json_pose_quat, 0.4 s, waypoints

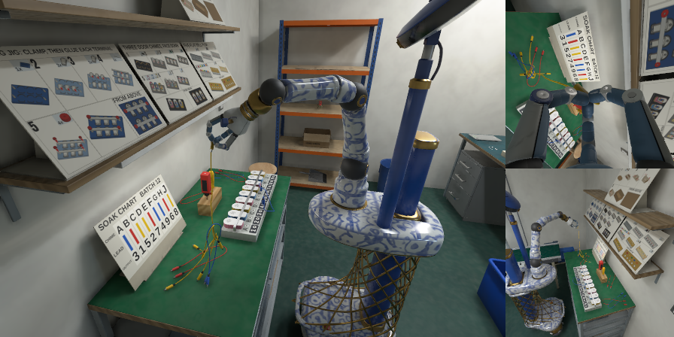R 558 330 540, 76 0 -65, 47 -69 55, 1, tips 0 -9 130, 8 1 134, -9 2 134. Base. Camera 238 1098 837, 21 -88 -43, -97 -23 0
{"arm": {"position": [0.558, 0.330, 0.540], "rotation": [0.165, 0.834, 0.359, 0.386], "gripper": 0.001, "thumb": [0.000, -0.009, 0.130], "index": [0.008, 0.001, 0.134], "middle": [-0.009, 0.002, 0.134]}, "base": [0.000, 0.000, 0.000]}

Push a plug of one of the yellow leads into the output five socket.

{"arm": {"position": [0.559, 0.331, 0.561], "rotation": [0.167, 0.833, 0.358, 0.386], "gripper": 0.000, "thumb": [0.000, -0.007, 0.128], "index": [-0.005, -0.003, 0.125], "middle": [0.004, -0.002, 0.124]}}
